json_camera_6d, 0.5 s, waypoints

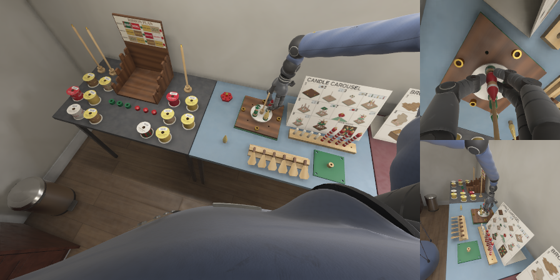R 364 -213 1061, -9 54 84, 23 83 -51, 12, tips 0 -18 176, 15 16 178, -15 16 178. Base. Camera 930, 0 -48 -88
{"arm": {"position": [0.364, -0.213, 1.061], "rotation": [0.969, -0.150, 0.194, 0.230, 0.830, -0.508], "gripper": 0.012, "thumb": [0.000, -0.018, 0.176], "index": [0.015, 0.016, 0.178], "middle": [-0.015, 0.016, 0.178]}, "base": [0.000, 0.000, 0.000]}

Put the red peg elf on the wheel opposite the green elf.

{"arm": {"position": [0.363, -0.207, 1.068], "rotation": [0.969, -0.149, 0.195, 0.230, 0.831, -0.507], "gripper": 0.000, "thumb": [0.000, -0.009, 0.172], "index": [0.015, 0.008, 0.175], "middle": [-0.015, 0.009, 0.175]}, "base": [0.000, 0.000, 0.000]}
